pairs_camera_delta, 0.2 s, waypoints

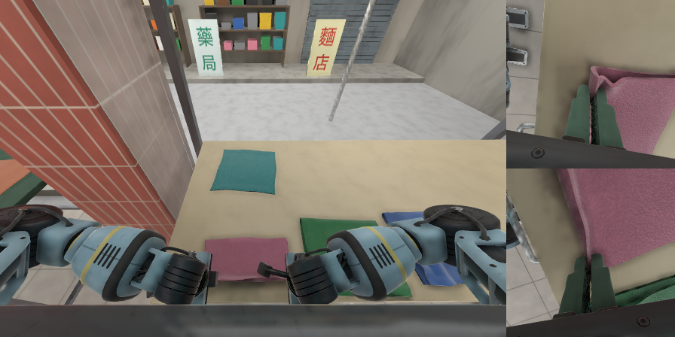R 107 317 490, 0 54 84, 0 -84 54, 4. L -131 316 488, 0 55 84, 1 -84 55, 4. Base. Head 0 45. Camera 1397, 0 -71 -71

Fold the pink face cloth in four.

R: position x=+1 y=-1 z=-3 rotation rx=-1.4 ry=+0.2 rz=-0.2 grip=+40 | L: position x=+0 y=-1 z=-4 rotation rx=-1.0 ry=-0.3 rz=-0.2 grip=+42 | base forward=+0 left=+0 turn_left=+0.0 | head pan=-0.1 tilt=+0.0
